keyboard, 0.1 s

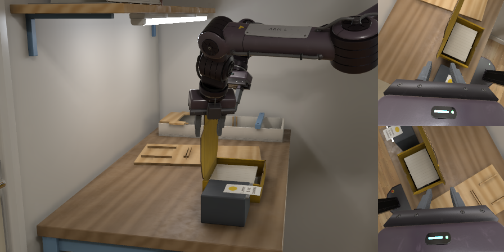R 122 298 1515, -26 87 -41, -84 0 54, 46. L 49 296 1187, -6 87 48, 99 0 13, 46. Base. Camera 509, 0 23 97, 100 0 0

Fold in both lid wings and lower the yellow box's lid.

R> a4 f10 s6 L> a1 f11 w6
